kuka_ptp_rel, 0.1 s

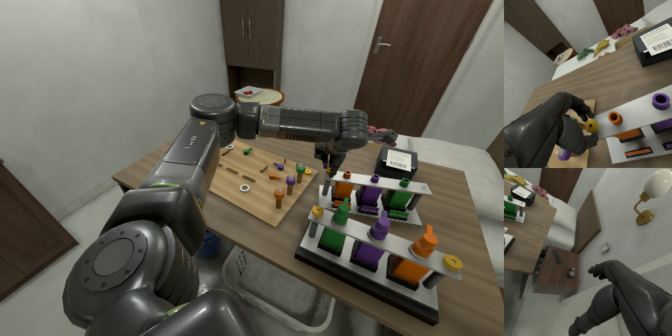R joints 14 119 15 122 107 -67 38, 364 -335 1191, 0 0 -100, 100 0 0, 96, tips 15 -12 123, 21 106 124, 4 106 125, -13 107 122, -28 104 102. L joints 99 52 -100 94 57 -86 95, 557 353 974, 1 -1 -100, -64 -77 0, 29, tips 15 -25 124, 23 -69 126, 6 -70 126, -10 -42 58, -22 -41 52. Torso joints 296. Base. Head 54 37. Camera 61 70 1399, 45 65 -62, 81 -59 -3

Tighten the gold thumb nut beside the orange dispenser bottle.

R: PTP_REL {A1 0.17, A2 0.11, A3 0.19, A4 -0.21, A5 0.31, A6 -0.23, A7 -0.17}
L: PTP_REL {A1 0.27, A2 -3.47, A3 -0.42, A4 -4.56, A5 2.68, A6 -5.59, A7 8.53}
L: GRIP(19.4)
L: SET_thumb({thumb_x 0.0, thumb_y -3.9, thumb_z 0.0})
L: SET_index({index_x 0.0, index_y 3.8, index_z 0.0})
L: SET_middle({middle_x 0.0, middle_y 4.0, middle_z 0.0})
L: SET_ring({ring_x 0.0, ring_y 0.1, ring_z 1.5})
L: SET_little({little_x 0.9, little_y 0.3, little_z 1.2})
SET_torso({t1 -2.0})
